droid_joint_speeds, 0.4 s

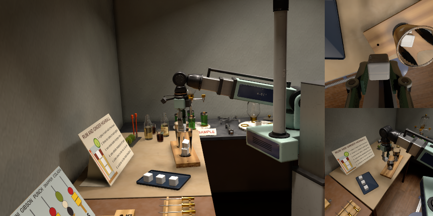R joints -69 103 41 64 0 -103 17, 250 514 211, -1 0 -100, 78 -63 -1, 32. Torso joints 685. Base. Camera -1237 1023 614, 95 -26 -20, -28 -96 -6

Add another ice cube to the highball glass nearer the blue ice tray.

[0.23, -0.15, -0.008, -0.009, 0.00, 0.15, -0.23, 0.78, 0.000, 0.000, 0.000, 0.000]
